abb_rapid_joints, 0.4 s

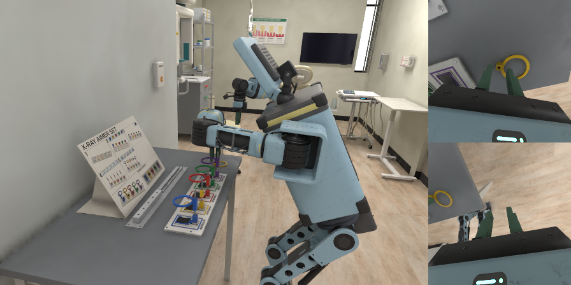R joints 137 80 -90 121 103 -104 43, 387 -393 172, 0 0 -100, 1 -100 0, 30. L joints 120 -6 -95 81 -87 85 -119, 438 -120 44, -1 0 -100, -44 -90 1, 30. Torso joints 390. Base. Camera 66 1166 605, 27 -90 -33, -96 -29 3
T_ROB_R: MoveAbsJ [137.3,79.9,-90.1,121.4,102.9,-103.8,42.7], vmax, fine, tool0;
T_ROB_R: g_MoveTo 30.0;
T_ROB_L: MoveAbsJ [120.0,-6.5,-95.3,80.9,-86.8,84.6,-118.9], vmax, fine, tool0;
T_ROB_L: g_MoveTo 30.0;
Set_torso [389.5];
Set_base [0.0,0.0,0.0];

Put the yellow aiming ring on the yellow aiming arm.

T_ROB_L: MoveAbsJ [118.8,-6.4,-96.3,80.9,-88.0,83.6,-118.7], vmax, fine, tool0;
Set_base [0.1,0.0,0.0];
